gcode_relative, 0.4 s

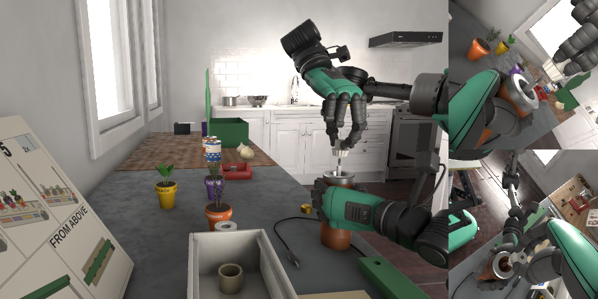R 437 -105 206, 0 3 -100, -38 93 3, 14, tips 15 32 124, 24 60 125, 7 61 125, -10 43 56, -22 42 51. L 430 -147 107, -17 -98 -3, -98 17 0, 9, tips 16 -33 122, 21 -62 124, 4 -53 123, -12 -59 122, -27 -63 108. Base. Camera 683 412 299, -6 -98 -20, -100 6 -1

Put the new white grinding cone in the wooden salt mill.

T1 G91 G1 X0.1 Y0.5 Z-9.2 A0.0 B0.0 C0.0 S0.0
T2 G91 G1 X0.0 Y0.0 Z0.0 A0.0 B0.0 C0.0 S0.0
